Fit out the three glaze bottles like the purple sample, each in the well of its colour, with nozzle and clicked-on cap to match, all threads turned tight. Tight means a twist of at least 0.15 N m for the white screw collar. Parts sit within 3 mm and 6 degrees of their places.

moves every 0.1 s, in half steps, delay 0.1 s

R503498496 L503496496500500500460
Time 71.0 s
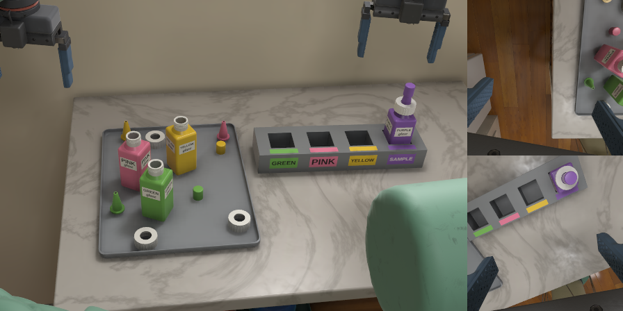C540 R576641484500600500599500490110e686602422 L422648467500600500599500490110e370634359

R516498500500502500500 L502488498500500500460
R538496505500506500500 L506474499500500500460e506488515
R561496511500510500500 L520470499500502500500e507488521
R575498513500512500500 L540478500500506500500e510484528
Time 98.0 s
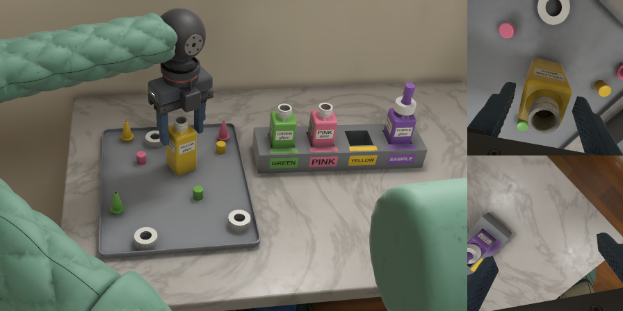C540 R636640489500600500590500456110e720610396 L482688484500600500584500554064e389620398

hold
hold
hold
L500494498
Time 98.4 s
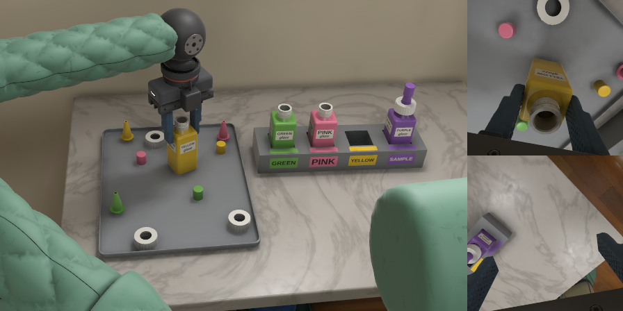C540 R636641489500600500590500456110e720610396 L482688484500600500584500554045e389620398

L500480498
L502458498
L510424497500504502500
L520396499500508502500e526458516
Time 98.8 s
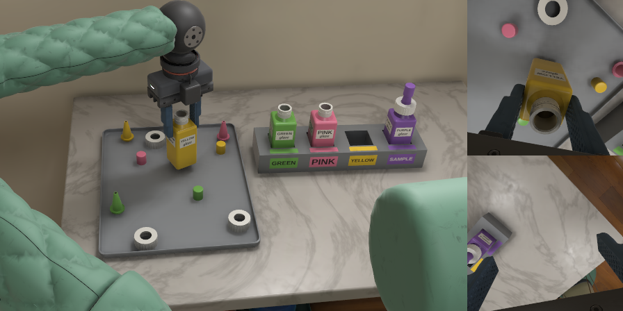C540 R636641489500600500590500456110e720610396 L482683484500600500584500554045e389619398

L544384504500512500500e541442526
L568392508500512500500e555440542
L595414513500514500500e572440561
L613438516500514500500e585442571
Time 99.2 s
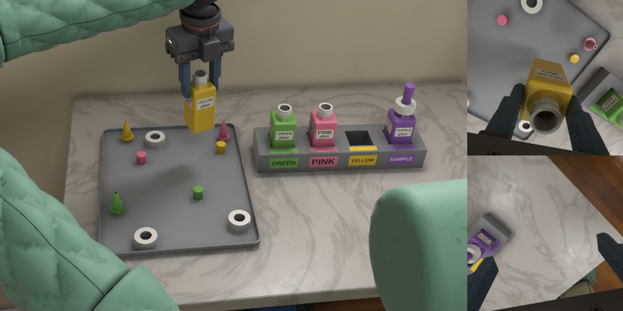C540 R637640488500600500590500456110e720611396 L493660485500600500588500547045e396608401

L625456518500514500500e594448576
L627464516502514500500e599456575
L629468514502516500500e603462573
L627466516500516500500e607466572
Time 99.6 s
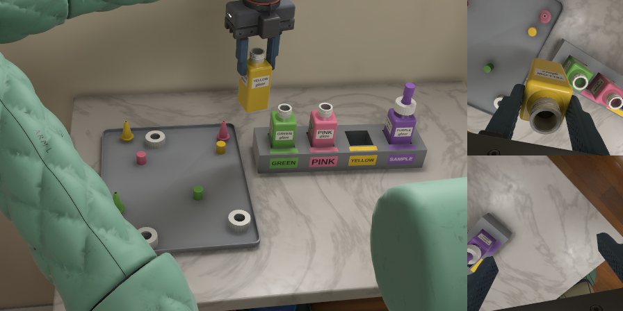C540 R637641489500600500590500456110e720610397 L519652490500600500593500537045e413597414

L625468516500514498500e610472568
L629468516500514498500e614476565
L629472516500516500500e617482561
L625478518502516500500e617488559
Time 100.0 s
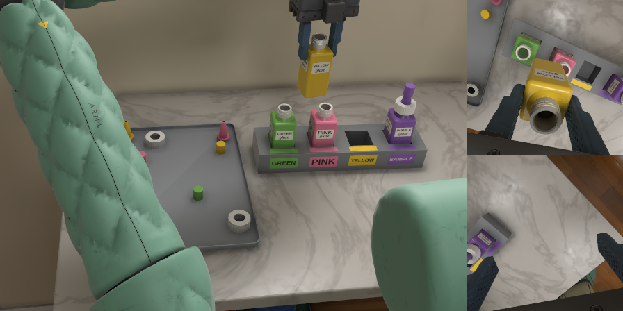C540 R637641489500600500590500456110e720611396 L547646494500600499596500527045e435589427

L609506513502514500500e603502555
L591536511500512498500e586520550
L557576508500510498500e558538547
L530604504500510498500e530552543
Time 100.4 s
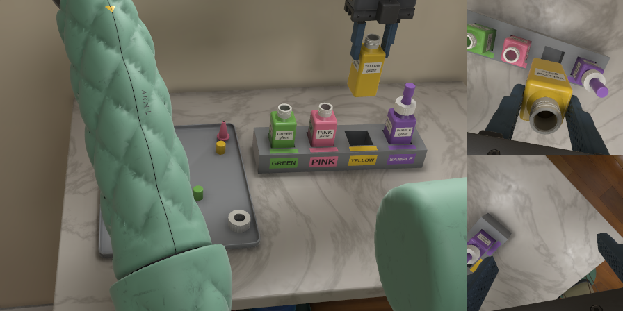C540 R637641488500600500590500456110e720610396 L570650497500600500599500517045e456587437

L506602501500510500500e515554536
L498584498500508500500e510548530
L496556497e507536521
L496532497500502500500e508526517
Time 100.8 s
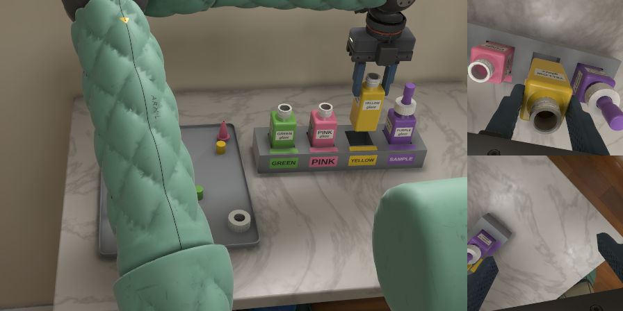C540 R637641489500600500590500456110e720610396 L572671497500600500599500510045e459596443

L496512497
L498500498
hold
hold
hold
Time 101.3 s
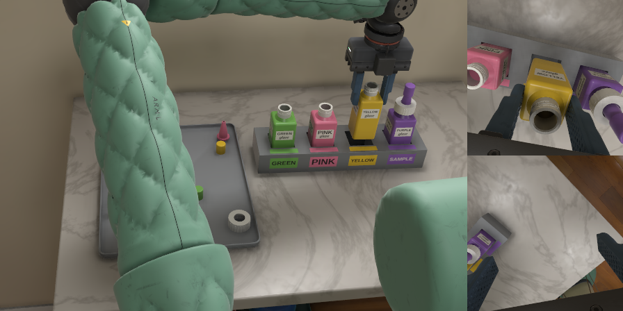C540 R637641488500600500590500456110e720610396 L572674497499600499600501510045e459598444

hold
L494496497
L492496497
hold
hold
